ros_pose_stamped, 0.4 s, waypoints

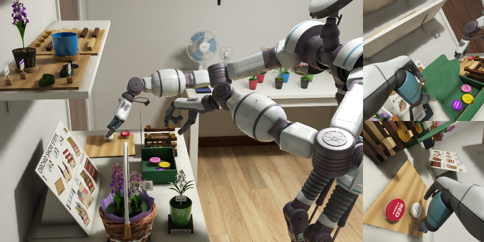R 931 -482 65, 53 -20 -82, 34 94 0, 48, tips 21 11 153, 22 105 155, 9 54 92. L 738 -1 266, 37 -21 -90, -78 45 -43, 23, tips 22 -28 154, 22 -88 154, 9 -54 93. Base. Camera 1151 1483 936, -26 -88 -39, -96 28 1
right_pose: {position: {x: 0.9313, y: -0.4821, z: 0.0654}, orientation: {x: 0.166, y: 0.940, z: -0.054, w: 0.294}}
right_gripper: {position: 0.0484}
right_thumb: {thumb_x: 0.0210, thumb_y: 0.0107, thumb_z: 0.1532}
right_index: {index_x: 0.0215, index_y: 0.1047, index_z: 0.1547}
right_middle: {middle_x: 0.0089, middle_y: 0.0541, middle_z: 0.0924}
left_pose: {position: {x: 0.7379, y: -0.0011, z: 0.2656}, orientation: {x: -0.487, y: 0.845, z: -0.189, w: 0.110}}
left_gripper: {position: 0.0229}
left_thumb: {thumb_x: 0.0216, thumb_y: -0.0278, thumb_z: 0.1535}
left_index: {index_x: 0.0225, index_y: -0.0879, index_z: 0.1543}
left_middle: {middle_x: 0.0088, middle_y: -0.0545, middle_z: 0.0931}
base: {forward: 0.0000, left: 0.0000, turn_left: 0.000}

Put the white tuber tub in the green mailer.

right_pose: {position: {x: 0.9344, y: -0.4816, z: 0.0563}, orientation: {x: 0.165, y: 0.939, z: -0.057, w: 0.296}}
right_gripper: {position: 0.0485}
right_thumb: {thumb_x: 0.0215, thumb_y: 0.0122, thumb_z: 0.1532}
right_index: {index_x: 0.0216, index_y: 0.1038, index_z: 0.1547}
right_middle: {middle_x: 0.0089, middle_y: 0.0541, middle_z: 0.0925}
left_pose: {position: {x: 0.7375, y: -0.0010, z: 0.2658}, orientation: {x: -0.487, y: 0.845, z: -0.190, w: 0.110}}
left_gripper: {position: 0.0231}
left_thumb: {thumb_x: 0.0217, thumb_y: -0.0278, thumb_z: 0.1536}
left_index: {index_x: 0.0223, index_y: -0.0881, index_z: 0.1544}
left_middle: {middle_x: 0.0088, middle_y: -0.0545, middle_z: 0.0932}
base: {forward: 0.0001, left: 0.0001, turn_left: 0.000}
